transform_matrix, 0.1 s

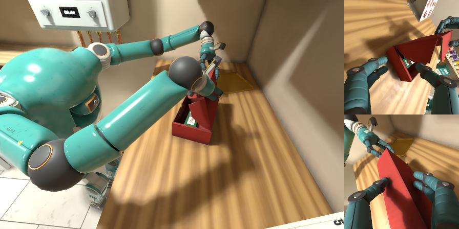R 623 78 190, 19 79 -58, 86 -42 -29, 52, tips 0 -36 145, 12 34 146, -12 34 146. L 620 272 135, 24 -75 -62, -53 -64 56, 61, tips 0 39 145, 12 -38 147, -12 -38 146. Base. Camera 637 -420 492, -20 72 -66, 96 27 1
right matrix: 0.471 0.862 0.188 0.623 0.448 -0.417 0.791 0.078 0.760 -0.288 -0.582 0.190; gripper: 0.052; thumb: 0.000 -0.036 0.145; index: 0.012 0.034 0.146; middle: -0.012 0.034 0.146
left matrix: 0.813 -0.530 0.241 0.620 -0.193 -0.635 -0.748 0.272 0.550 0.562 -0.619 0.135; gripper: 0.061; thumb: 0.000 0.039 0.145; index: 0.012 -0.038 0.147; middle: -0.012 -0.038 0.146
base: 0.000 0.000 0.000

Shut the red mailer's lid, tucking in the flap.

right matrix: 0.269 0.940 0.207 0.601 0.531 -0.325 0.783 0.080 0.803 -0.101 -0.587 0.169; thumb: 0.000 -0.035 0.145; index: 0.012 0.034 0.147
left matrix: 0.813 -0.530 0.241 0.620 -0.193 -0.636 -0.748 0.272 0.549 0.562 -0.619 0.135; thumb: 0.000 0.040 0.145; index: 0.012 -0.039 0.147; middle: -0.012 -0.039 0.146
